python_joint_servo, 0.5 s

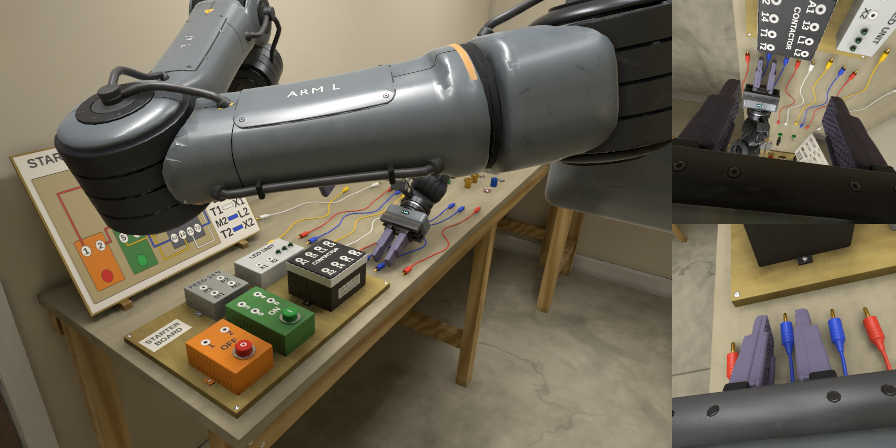R joints 56 56 -96 94 -22 28 -142, 431 -136 847, 3 86 -51, 100 -4 0, 22. L joints 75 41 -64 109 -81 7 67, 460 78 1078, 0 -50 -87, 100 0 0, 75. Torso joints 616. Base. Camera -19 642 1353, 54 -72 -43, -80 -60 0
right.servo_j([0.974, 0.970, -1.674, 1.637, -0.380, 0.497, -2.482])
right.gripper.move(0.022)
left.servo_j([1.309, 0.714, -1.117, 1.904, -1.420, 0.115, 1.166])
left.gripper.move(0.075)
torso.move(0.616)
base.move(0.000, 0.000, 0.000)

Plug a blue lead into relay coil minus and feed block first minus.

right.servo_j([0.951, 0.948, -1.679, 1.598, -0.358, 0.518, -2.498])
left.servo_j([1.309, 0.715, -1.117, 1.904, -1.420, 0.114, 1.165])
